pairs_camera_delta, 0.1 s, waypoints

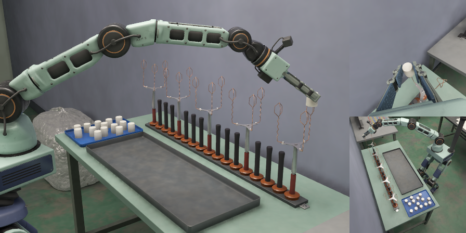R 409 -70 1273, 81 54 23, 5 32 -95, 32. Base. Camera 696, -2 -95 -32

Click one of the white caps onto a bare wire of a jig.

position x=+0 y=+19 z=+6 rotation rx=+0.0 ry=+0.0 rz=-1.2 grip=-31 | base forward=+0 left=+0 turn_left=+0.0
